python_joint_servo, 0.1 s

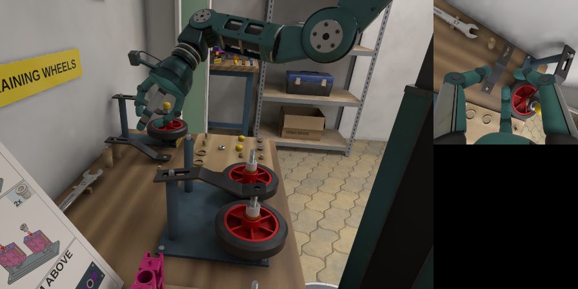R joints 59 25 71 49 -88 56, 446 -392 94, 43 -30 -85, -57 -82 0, 43, tips 0 -38 153, 22 13 152, -22 13 153. Torso joints 815. Base. Camera 615 218 329, -46 -78 -43, -87 49 4
arm.servo_j([1.034, 0.438, 1.240, 0.852, -1.535, 0.969])
arm.gripper.move(0.043)
arm.move_thumb(0.000, -0.038, 0.153)
arm.move_index(0.022, 0.013, 0.152)
arm.move_middle(-0.022, 0.013, 0.153)
torso.move(0.815)
base.move(0.000, 0.000, 0.000)

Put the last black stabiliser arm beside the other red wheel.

arm.servo_j([1.038, 0.448, 1.082, 0.868, -1.438, 0.850])
arm.move_middle(-0.022, 0.012, 0.153)
